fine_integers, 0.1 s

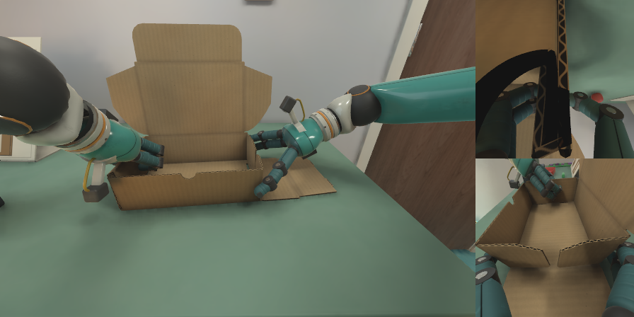R 519 -71 30, 1 88 -47, 100 -1 -1, 126, tips 0 -92 135, 12 88 138, -12 87 139. L 542 144 36, 72 -3 -69, 7 100 3, 4, tips 0 12 129, 12 -10 130, -12 -9 130. Base. Head -7 28. Camera 194 -11 219, 88 -10 -47, -12 -99 0
51910,-7117,3025,-15780,-15456,-9320,12610,0,-9188,13494,1152,8795,13767,-1151,8701,13886,54162,14364,3630,936,23364,-47,424,0,1201,12881,1151,-991,12969,-1152,-874,12977,0,0,0,-1182,4880

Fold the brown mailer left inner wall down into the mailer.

51903,-7046,2954,-15763,-15469,-9293,12610,0,-8988,13594,1152,8533,13913,-1152,8718,13875,54082,14266,2463,1004,22926,-129,0,0,101,12181,1151,-91,12569,-1152,26,12477,-2,0,-1,-1179,4879
